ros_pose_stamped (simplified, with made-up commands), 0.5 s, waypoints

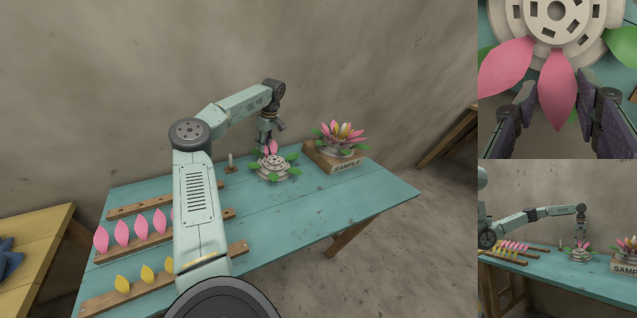R 787 -274 920, 2 2 -100, -45 89 1, 38. Base. Camera 238 -20 1349, 74 -18 -65, -24 -97 0
pose: {position: {x: 0.7869, y: -0.2740, z: 0.9196}, orientation: {x: -0.231, y: 0.973, z: 0.010, w: 0.011}}
gripper: {position: 0.0375}
base: {forward: 0.0000, left: 0.0000, turn_left: 0.000}

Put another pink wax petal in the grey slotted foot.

pose: {position: {x: 0.7862, y: -0.2741, z: 0.9111}, orientation: {x: -0.235, y: 0.972, z: 0.013, w: 0.012}}
gripper: {position: 0.0365}
base: {forward: 0.0005, left: -0.0001, turn_left: 0.000}
